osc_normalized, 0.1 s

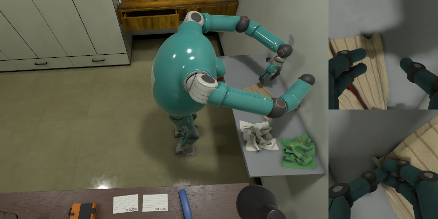R 572 -135 853, -1 0 -100, -100 3 1, 0, tips 0 -4 142, 12 6 145, -12 5 145. L 519 50 886, 0 -2 -100, 97 24 0, 46, tips 0 32 146, 12 -31 147, -12 -31 147. Base. Camera -124 -741 1840, -3 53 -85, 100 -2 -5

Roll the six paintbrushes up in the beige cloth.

[0.000, 0.000, 0.000, 0.000, 0.000, 0.000, 1.00, 0.000, 0.000, 0.000, 0.000, 0.000, 0.000, 0.000, 0.000, 0.000, -0.044, -0.018, 0.004, 0.000, -0.001, 0.069, 0.28, 0.000, 0.000, 0.000, 0.000, 0.000, 0.000, 0.000, 0.000, 0.000, 0.000, 0.000, 0.000]
